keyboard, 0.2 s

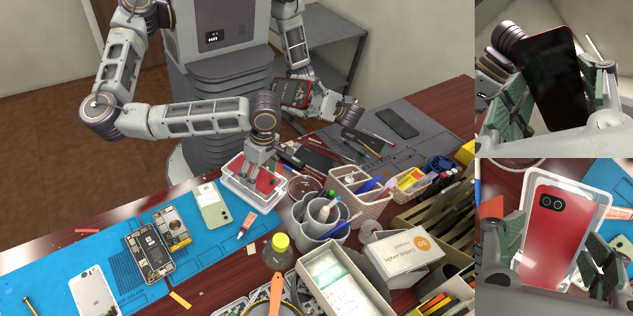R 67 676 548, 0 100 0, -66 -1 -75, 82. L 159 479 663, -82 -51 -27, 27 -75 60, 71. Camera 1505, 1 74 67, 100 -1 0

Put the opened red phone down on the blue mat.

R> r11 L> x10
